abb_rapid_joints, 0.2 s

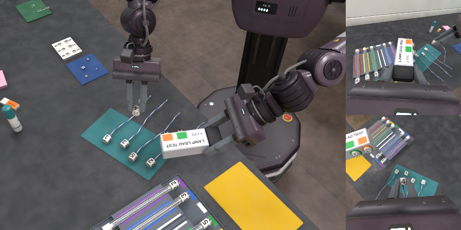R joints 128 60 -113 100 -71 4 -58, 589 -306 162, 49 7 -87, 15 -99 0, 18. L joints 120 12 -127 74 -9 26 -63, 659 -116 181, 32 -72 -61, -91 -41 0, 50. Torso joints 567. Camera 1137 -71 852, -61 -16 -78, -25 97 0
T_ROB_R: MoveAbsJ [128.2,60.1,-112.9,99.9,-71.3,4.5,-58.3], vmax, fine, tool0;
T_ROB_R: g_MoveTo 18.3;
T_ROB_L: MoveAbsJ [120.4,12.1,-126.6,74.0,-8.6,26.1,-63.0], vmax, fine, tool0;
T_ROB_L: g_MoveTo 49.6;
Set_torso [567.3];

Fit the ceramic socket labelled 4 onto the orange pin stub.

T_ROB_R: MoveAbsJ [126.9,54.8,-110.5,96.6,-69.6,9.3,-63.9], vmax, fine, tool0;
T_ROB_R: g_MoveTo 0.1;
T_ROB_L: MoveAbsJ [120.3,12.5,-126.5,74.6,-8.4,25.6,-62.9], vmax, fine, tool0;
T_ROB_L: g_MoveTo 39.8;
